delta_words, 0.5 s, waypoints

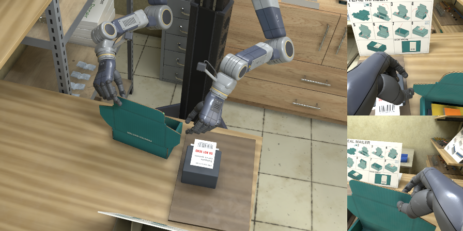R -106 1088 1046, 48 76 -44, -37 -28 -89, 7, tips 15 31 124, 15 63 125, 6 44 74, -10 40 66, -21 39 59. L 116 1114 968, -56 82 6, -1 -8 100, 14, tips 15 -26 125, 15 -67 125, 6 -43 75, -10 -40 66, -22 -39 60. Base. Camera 2174, 5 74 67, 100 -6 0

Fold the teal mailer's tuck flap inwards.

R close 7t500508500i501490500m500500499r500500500l500500500 L right 0 open 1t500500500i500500500m500500500r500500501l501500500 B500500500
